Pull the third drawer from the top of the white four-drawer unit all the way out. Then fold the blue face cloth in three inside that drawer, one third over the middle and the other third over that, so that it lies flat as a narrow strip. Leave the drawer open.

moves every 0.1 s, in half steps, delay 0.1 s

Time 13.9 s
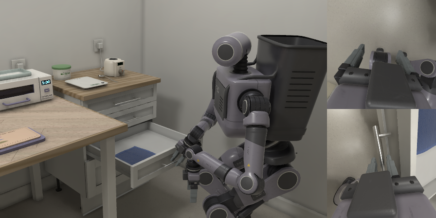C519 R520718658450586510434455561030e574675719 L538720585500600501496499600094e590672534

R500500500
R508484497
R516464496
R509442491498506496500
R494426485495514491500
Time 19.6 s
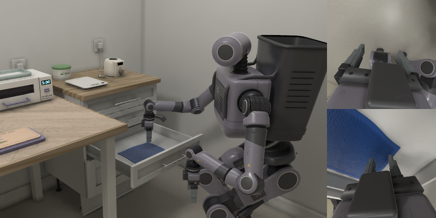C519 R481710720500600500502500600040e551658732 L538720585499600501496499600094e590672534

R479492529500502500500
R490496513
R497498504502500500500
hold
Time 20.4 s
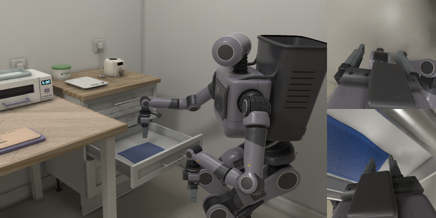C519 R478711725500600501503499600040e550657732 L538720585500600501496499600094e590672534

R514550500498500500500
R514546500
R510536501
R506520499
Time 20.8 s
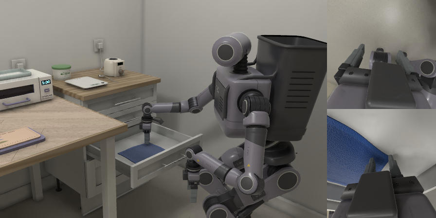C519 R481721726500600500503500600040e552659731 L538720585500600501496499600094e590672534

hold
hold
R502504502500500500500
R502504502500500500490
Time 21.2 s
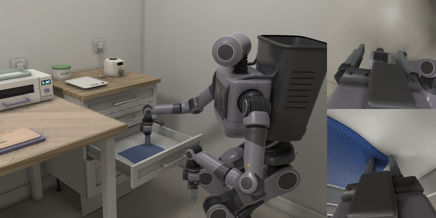C519 R481722726500600500503500600040e553660731 L538720585499600501496499600094e590672534

R502504500500500500490
R502504500502500500490
hold
R502506500
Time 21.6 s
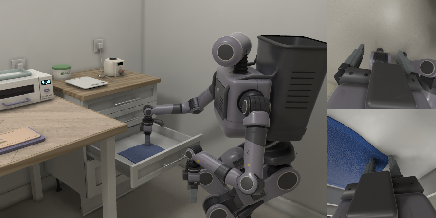C519 R481722725499600500503500600030e553660731 L538720585499600501496499600094e590672534

R502506502500500498490
R502506502500500498490
R502506502500500500490
hold
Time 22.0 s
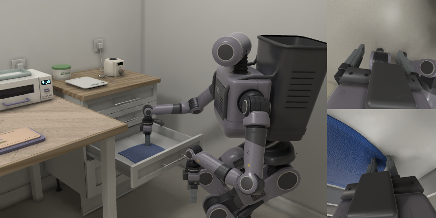C519 R481722725499600500502500600020e553660731 L538720585499600501496499600094e590672534

R502504502500500500490
R502504502500500498490
R502506500502500498490
R502506500502500500491
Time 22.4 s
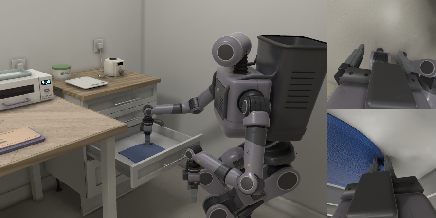C519 R481722726500600500503500600010e553660731 L538720585499600501496499600094e590672534

R502506500500500500495
hold
R502504500
hold
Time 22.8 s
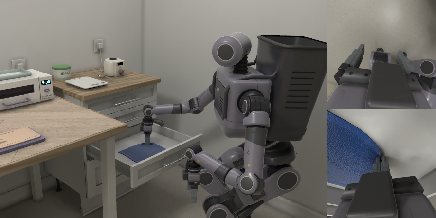C519 R481722726499600500502500600005e553660731 L538720585499600501496499600094e590672534

hold
R501484490502504498500
R500466480502508498507
R494460470502512500500
R494466467500518500500
R492478465500528502500
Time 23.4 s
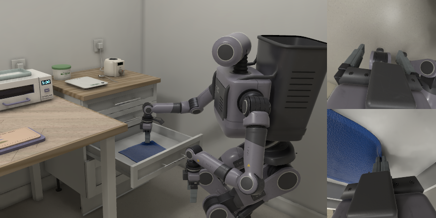C519 R481716721500600501509499600005e552660729 L538720585500600501496499600094e590672534

R490488467502534504500
R488494465502536504500
R486496467502538502500
R484498470500538502500
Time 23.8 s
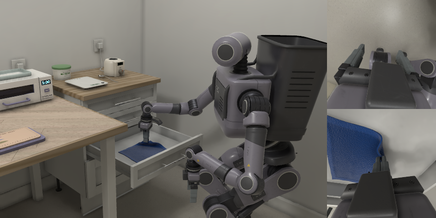C519 R478713713498600502534498594005e550661724 L538720585500600501496499600094e590672534

R482498472500538504500
R483500476500538504500
R481500480500536504500
R478498483501536506500
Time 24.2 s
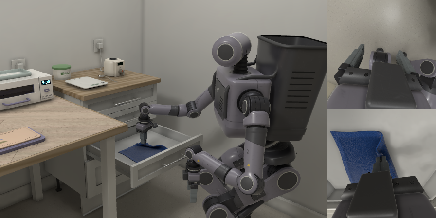C519 R475713708497600503559499581004e547662718 L538720585500600501496499600094e590672534

R476498485503538506500
R478500489502538504500
R479500493500536504500
R479500496499536504500
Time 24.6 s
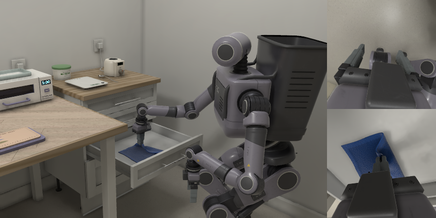C519 R470713705495600506579500561004e543661712 L538720585500600501496499600094e590672534

R480502498499538504500
R482502504498538502500
R485504512498536502500
R492508519498536502500
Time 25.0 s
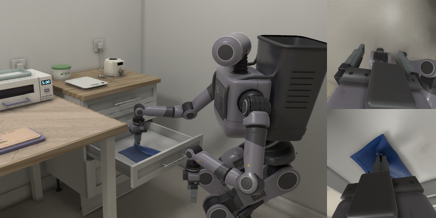C519 R466713705495600506593503537004e540660709 L538720585500600501496499600094e590672534

R499512522498536502500
R505514522498530502500
R508514517500520502500
R505508509500510502500
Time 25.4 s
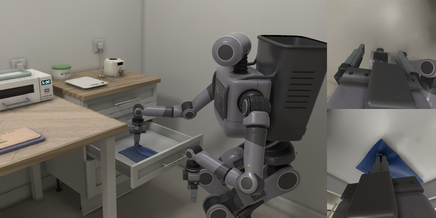C519 R466716710494600506599505513004e541660709 L538720585500600501496499600094e590672534

R500502504
hold
hold
R500500500500500498536
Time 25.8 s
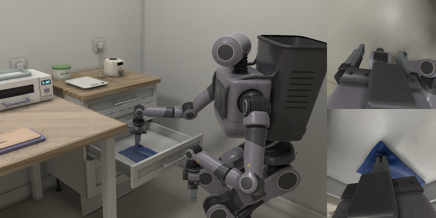C519 R466716711494600506599505511004e541661710 L538720585500600501496499600094e590672534

hold
R500500498500500500500
hold
hold
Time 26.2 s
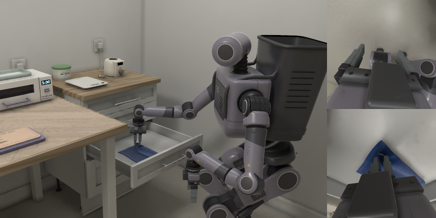C519 R466716710494600506599505511040e541660710 L538720585500600501496499600094e590672534

hold
R500498498
R492492485
R484484468500496500500
R492470451500480498500
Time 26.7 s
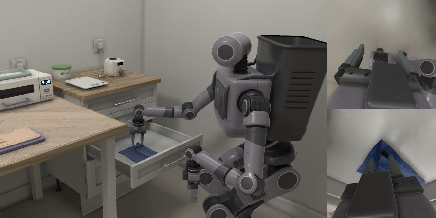C519 R465715708494600506599505512040e539659708 L538720585500600501496499600094e590672534

R507460439500462498500
R517464429500448498500
R521476427500442496500e503504494
R519488429499438494500
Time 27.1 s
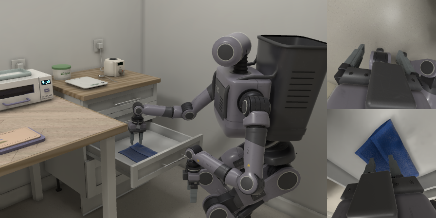C519 R467708695494600504591504541040e540660705 L538720585500600501496499600094e590672534

R516494432499434494500
R515500428500434496500
R515502426500434496500
R515504428499434494500
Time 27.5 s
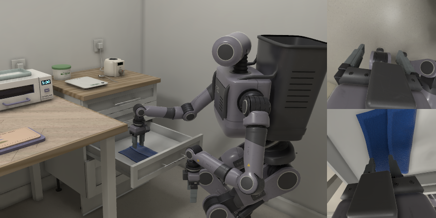C519 R470707677496600502557500582040e539660702 L538720585500600501496499600094e590672534

R515504428497436494500
R516502432498438496500
R514502438500444496500
R510502454500458498500
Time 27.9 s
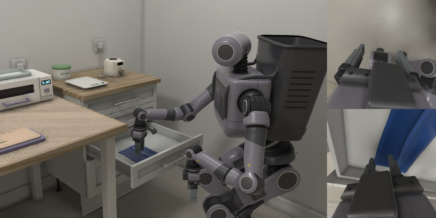C519 R474708662500600500514500599040e537658696 L538720585500600501496499600094e590672534

R505500473500474498500
R501500490
hold
hold
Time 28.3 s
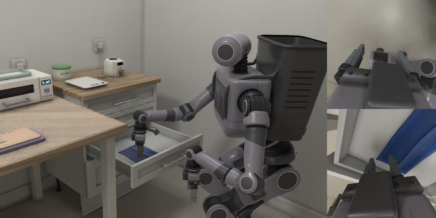C519 R474708659500600500502500600040e536658694 L538720585500600501496499600094e590672534

R502500500
hold
hold
R508518501500498500500
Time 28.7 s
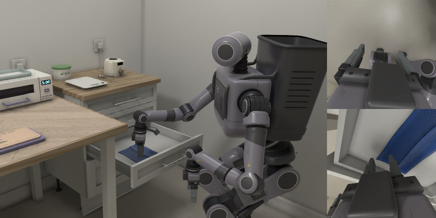C519 R475708659500600500503500600040e537658694 L538720585500600501496499600094e590672534

R518538502
R525550505
R525550505498498502500
R523546503
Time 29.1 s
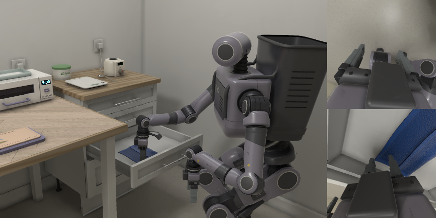C519 R479717659500600500501500600040e541662696 L538720585500600501496499600094e590672534

R518538502500498500500
R510520501
hold
R502502500
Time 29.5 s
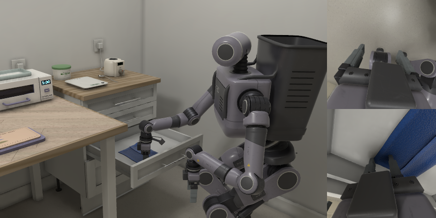C519 R482722660500600500500500600040e543664696 L538720585500600501496499600094e590672534

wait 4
R500504500
hold
R500504500
R500504500500500500490
R500504500500500500490
R500506500500500500490
hold
R500504500
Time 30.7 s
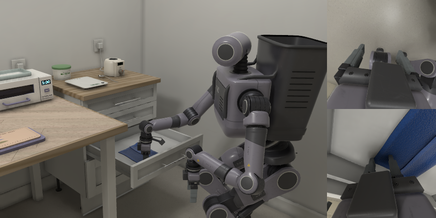C519 R481722660500600500500500600031e543664696 L538720585499600501496499600094e590672534

R502504500498500500490
R500504500498500500490
R500506500500500500490
R502506500500500500490
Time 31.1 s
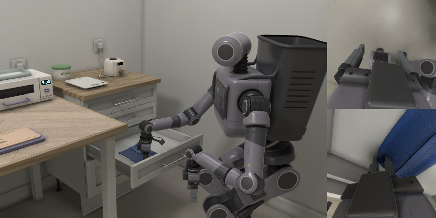C519 R481722660500600500500500600011e544664696 L538720585499600501496499600094e590672534

R502504500500500500494
hold
hold
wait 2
R501488508500502498500
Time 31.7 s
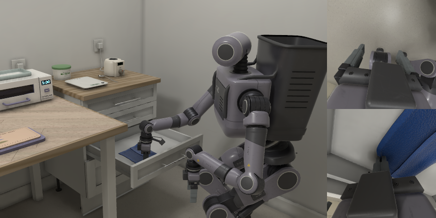C519 R481722660499600500500500600004e544664696 L538720585499600501496499600094e590672534

R502470518500508498500
R499458538500522500500
R497458561500538500496
R501470576500566500500
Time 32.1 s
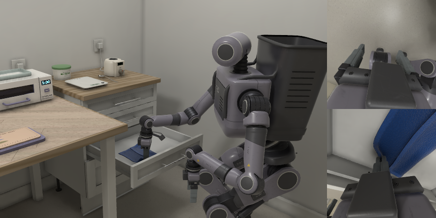C519 R482715668500600500516500599004e545665702 L538720585500600501496499600094e590672534

R514482579500590498500
R538490566500604498509
R562494547502610500500
R581502516502610500500
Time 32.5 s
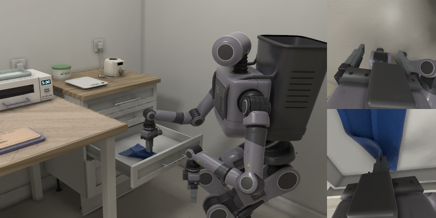C519 R489712682500600499578500563003e555671706 L538720585500600501496499600094e590672534

R572506493502586500500
R539504489502544498500
R509502495
R500502498500500500500
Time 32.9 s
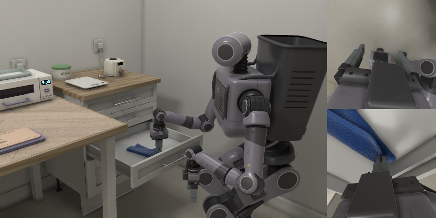C519 R499712681501600500596499527004e565676702 L538720585500600501496499600094e590672534

hold
hold
R509504491500520500500
R514506482500538500500
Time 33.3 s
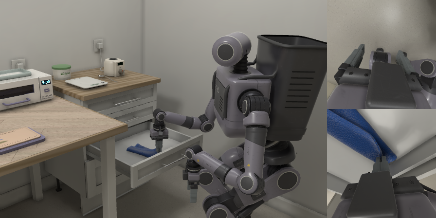C519 R499713680500600500597500523004e566677700 L538720585500600501496499600094e590672534

R505508479500528500500
R492508485500510500500
R491506493
hold
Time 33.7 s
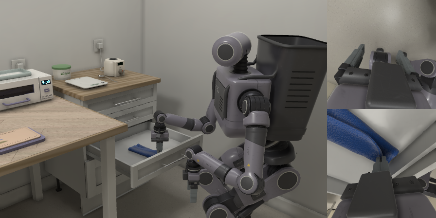C519 R499714677500600500600500510004e566677697 L538720585500600501496499600094e590672534

hold
R500500500500500500526
R500500500
hold
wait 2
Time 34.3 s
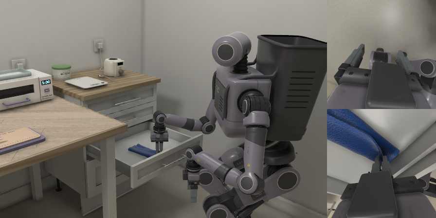C519 R499715677500600500600500510030e566677697 L538720585500600501496499600094e590672534

hold
R500498502
R507494511
R515488522
R516478528
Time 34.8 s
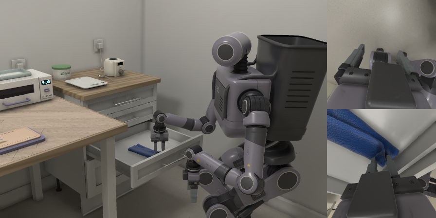C519 R500714678500600500600500510030e567677698 L538720585500600501496499600094e590672534

R512466529
R507466521
R502472514500500500500
R499484506
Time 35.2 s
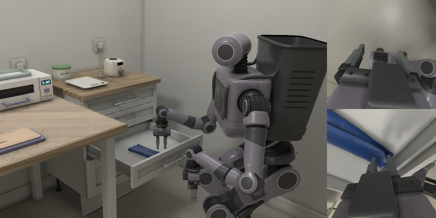C519 R502706684500600500599500510030e567677700 L538720585500600501496499600094e590672534

hold
R500500500
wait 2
R501520492
R504538481
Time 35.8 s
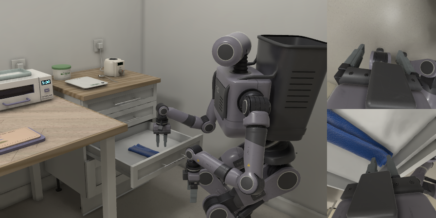C519 R502707683500600500600500510030e568677700 L538720585500600501496499600094e590672534

R504550479e516504498
R502552484
R501550494
R502540498
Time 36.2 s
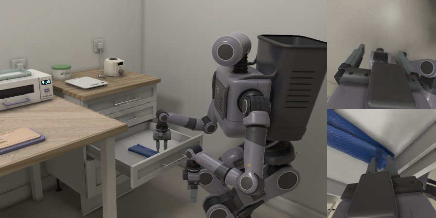C519 R503717680500600500600500510030e570678699 L538720585499600501496499600094e590672534

R500522500
R500504500
R500482500
R500460500
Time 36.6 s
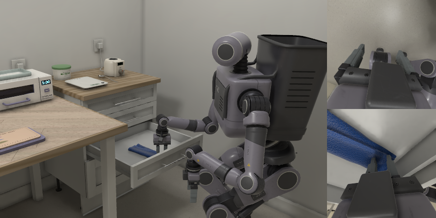C519 R503720680500600500599500510030e571678699 L538720585500600501496499600094e590672534

R500438500
R498422500e472490522
R496416502500500502540e445468589
R497418512500500500540e428442636
